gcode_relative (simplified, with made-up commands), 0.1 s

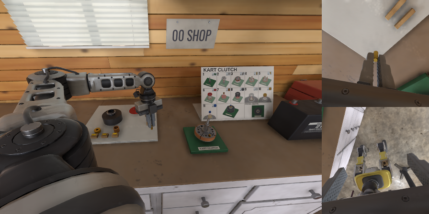R 325 -104 433, 0 0 -100, 0 -100 0, 110. L 341 428 68, -3 -15 -99, 99 -15 0, 8. Base. Head 50 33. Camera 97 68 444, 54 64 -54, 77 -64 0

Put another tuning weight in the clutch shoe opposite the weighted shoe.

T2 G91 G1 X0.0 Y0.0 Z2.7 A0.0 B0.0 C0.0 S0.2
